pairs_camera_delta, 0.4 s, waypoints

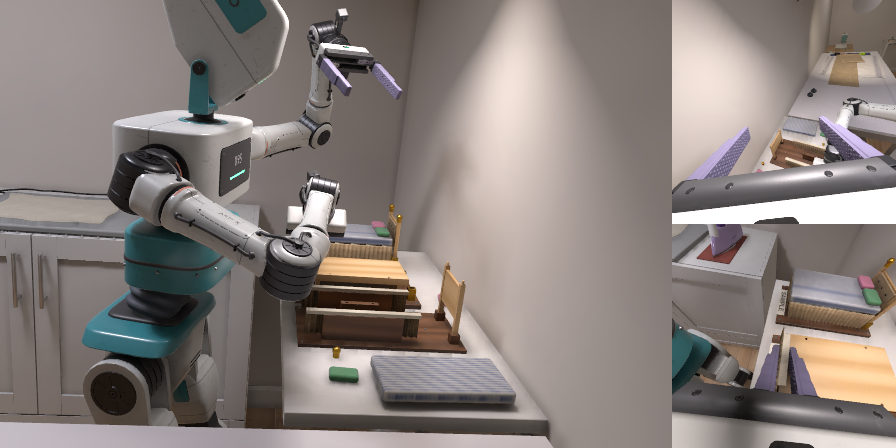R -64 66 1461, -14 50 86, 99 6 12, 18. L 81 -299 1364, 43 67 -60, -84 6 -53, 128. Base. Camera 1473, 10 -96 -27

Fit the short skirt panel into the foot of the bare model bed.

R: position x=+5 y=+7 z=+2 rotation rx=+0.0 ry=+0.3 rz=+0.6 grip=-18 | base forward=+0 left=+0 turn_left=+0.0
